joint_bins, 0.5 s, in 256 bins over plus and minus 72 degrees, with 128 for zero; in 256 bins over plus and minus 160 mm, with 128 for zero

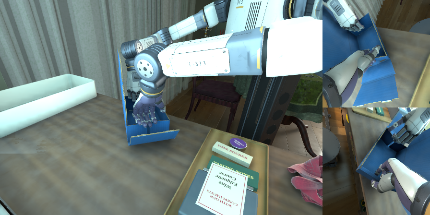R joints 60 31 -74 87 79 -70 -39, 525 -84 775, -1 -24 -97, 2 97 -24, 0, tips 16 35 122, 18 53 121, 7 44 72, -10 40 63, -21 40 57. L joints 76 42 -93 91 92 -63 -34, 516 167 797, -10 31 -95, -13 94 32, 0, tips 65 -96 80, 23 -80 105, 5 -84 112, -13 -78 106, -31 -69 91. Torso joints 654. Camera 632 576 1099, -26 -84 -47, -96 29 2

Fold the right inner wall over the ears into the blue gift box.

128 129 129 129 129 127 128 0 129 131 127 128 129 130 128 129 125 128 128 125 129 129 126 128 128 128 128 128 128 128 0 128 128 128 128 128 128 128 128 128 128 128 128 128 128 128 128
